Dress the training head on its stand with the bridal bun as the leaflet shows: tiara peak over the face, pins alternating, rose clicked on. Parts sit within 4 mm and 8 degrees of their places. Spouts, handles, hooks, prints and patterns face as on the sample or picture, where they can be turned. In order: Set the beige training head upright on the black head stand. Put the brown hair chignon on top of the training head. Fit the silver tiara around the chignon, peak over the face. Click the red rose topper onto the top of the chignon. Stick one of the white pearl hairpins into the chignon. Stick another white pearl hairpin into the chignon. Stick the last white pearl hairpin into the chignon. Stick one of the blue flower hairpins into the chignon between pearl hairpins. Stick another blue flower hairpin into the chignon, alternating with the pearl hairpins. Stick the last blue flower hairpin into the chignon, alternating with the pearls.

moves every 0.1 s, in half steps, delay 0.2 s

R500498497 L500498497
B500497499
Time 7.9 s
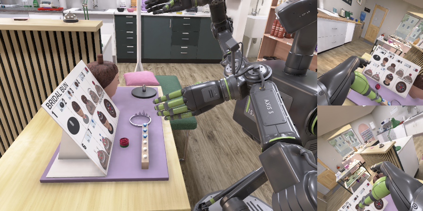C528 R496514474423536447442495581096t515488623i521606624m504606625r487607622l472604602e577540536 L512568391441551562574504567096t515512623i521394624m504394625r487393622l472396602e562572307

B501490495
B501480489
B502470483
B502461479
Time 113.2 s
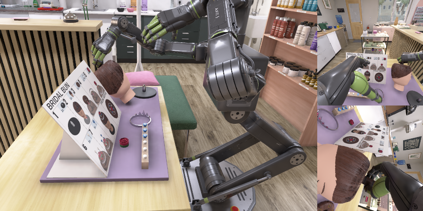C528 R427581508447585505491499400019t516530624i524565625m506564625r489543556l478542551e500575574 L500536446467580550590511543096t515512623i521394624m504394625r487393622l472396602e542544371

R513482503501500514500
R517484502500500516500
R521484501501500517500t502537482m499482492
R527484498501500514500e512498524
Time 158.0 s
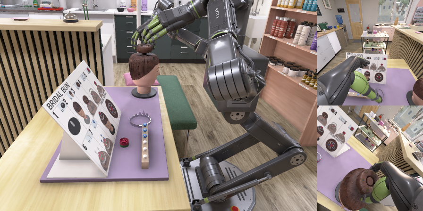C528 R482567534501600501402501482078t515502624i524595626m506596625r490542556l478542551e524555603 L500536446467580550590511543096t515512623i521394624m504394625r487393622l472396602e542545371

R500510500
R500510500
R500508500
R502508499
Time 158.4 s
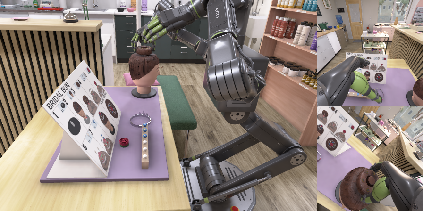C528 R482569534500600501402501482078t515502624i524595626m506596625r490542556l478542551e524556603 L501536446466580550590511543096t515512623i521394624m504394625r487393622l472396602e542545371

R502506499
hold
R500498500
hold
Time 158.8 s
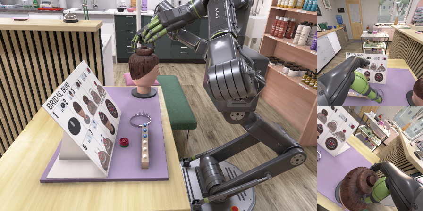C528 R482571534500600501402500482078t515502624i524595626m506596625r490542556l478542551e524557604 L501536446466580550590511543096t515512623i521394624m504394625r487393622l472396602e542545371

hold
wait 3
R503500500t500509501i499494501m501496500
Rt500501500i500500501m500499500
Rt500498500i500502500m500502500
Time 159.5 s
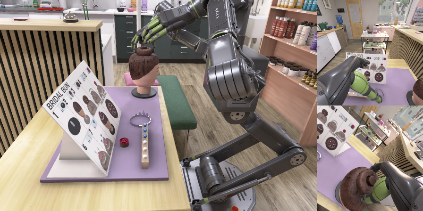C528 R482571534500600501402500482078t515502624i524595626m506596625r490542556l478542551e524557604 L501536446466580550590511543096t515512623i521394624m504394625r487393622l472396602e542545371

Rt500496500i500504500m500504500
Rt500489499i500510498m500510500r500499502l500499501
Rt501488499r501497503l500500503
Rt501492499i500504499m500505500r500499506l500499503
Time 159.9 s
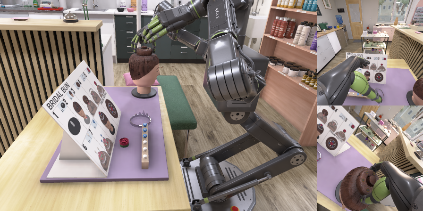C528 R482571534500600501402501482083t514499624i524597626m506598625r490542556l478542551e524557604 L501536446466580550590511543096t515512623i521394624m504394625r487393622l472396602e542545371

Rl501498506
Rt500501500r500500504
Rm501499500r500500502l500500503
Rr500500502l500500502
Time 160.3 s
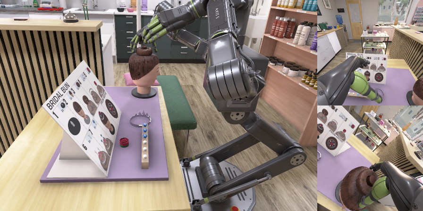C528 R482571534501600501402501482096t515488623i524604625m506606626r490540561l478541555e524557604 L501536446466580550590511543096t515512623i521394624m504394625r487393622l472396602e542545371

Rr500500502
Rr500500502
R502496499r500500502
R502490499l501500501
R500480500
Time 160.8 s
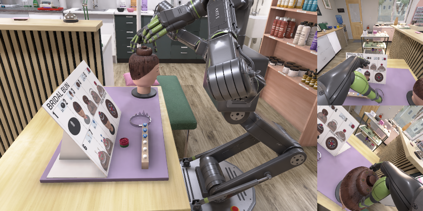C528 R482571534501600501402501482096t515489623i524604625m507605626r490540565l478540559e524557604 L500536446467580550590511543096t515512623i521394624m504394625r487393622l472396602e542545371

R500470500
R502462499
R502456499
R501446502
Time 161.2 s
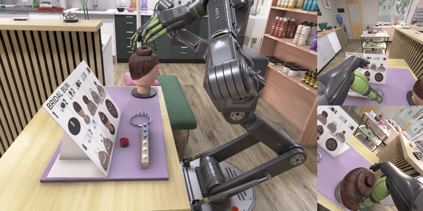C528 R482567534501600501402501482096t515489623i524604625m507605626r490540566l479539560e524555603 L500536446467580550590511543096t515512623i521394624m504394625r487393622l472396602e542545371

R500438500e505456488
R502432499e518442490
R502438499e517448489
R503454500
